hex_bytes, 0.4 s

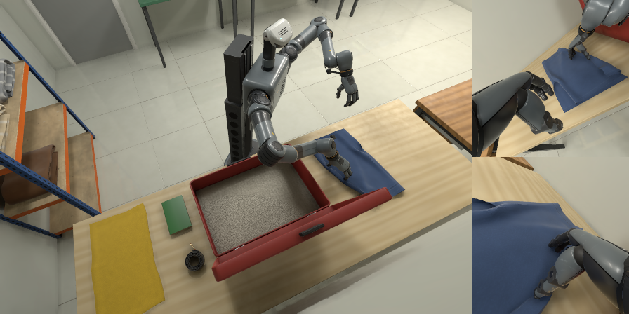R 514 1147 625, 8 99 9, 83 -1 -56, 90, tips 16 -6 124, 28 100 125, 6 100 125, -17 100 121. L 558 965 961, 0 100 0, -46 0 89, 55, tips 17 -11 124, 27 -82 124, 6 -83 125, -16 -83 121. Base. Camera 1172, -3 85 53, 100 4 0

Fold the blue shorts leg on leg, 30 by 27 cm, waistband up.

7467B27E97FC80D80010D8008008008008008008008008008008008008008008008008008006D5800800800800800800800800800800800800800800800
